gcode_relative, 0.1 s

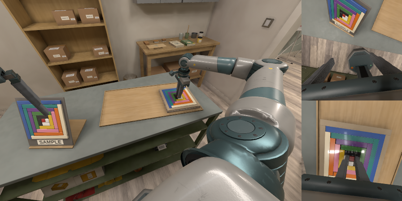R 460 -601 904, 0 0 -100, 88 -48 0, 22. L 494 123 1183, 0 0 -100, 0 -100 0, 128. Base. Head -40 44. Camera 118 -55 1440, 55 -46 -69, -64 -77 0

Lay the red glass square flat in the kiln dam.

T1 G91 G1 X-1.7 Y0.0 Z12.5 A0.0 B0.0 C0.0 S40.4
